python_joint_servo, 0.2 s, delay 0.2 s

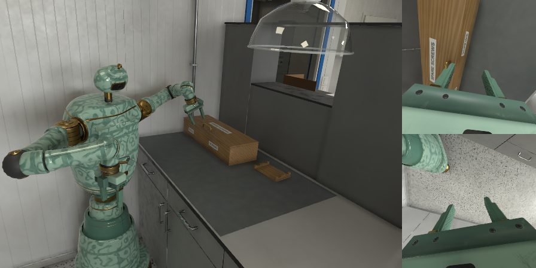R joints 98 70 -80 115 -128 123 -87, 425 -342 1040, -1 0 -100, 100 -1 -1, 68. L joints 43 100 -9 133 -139 134 -45, 334 453 1138, 22 33 -92, -48 -78 -40, 64. Torso joints 317. Base. Camera 1119 -976 1644, -44 83 -34, 87 49 5
right.servo_j([1.706, 1.214, -1.395, 2.001, -2.240, 2.150, -1.516])
right.gripper.move(0.068)
left.servo_j([0.751, 1.745, -0.162, 2.321, -2.426, 2.330, -0.785])
left.gripper.move(0.064)
torso.move(0.317)
base.move(0.000, 0.000, 0.000)

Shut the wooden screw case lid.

right.servo_j([1.706, 1.214, -1.395, 2.000, -2.239, 2.150, -1.515])
left.servo_j([0.354, 1.742, 0.234, 2.318, -2.389, 2.335, -0.712])
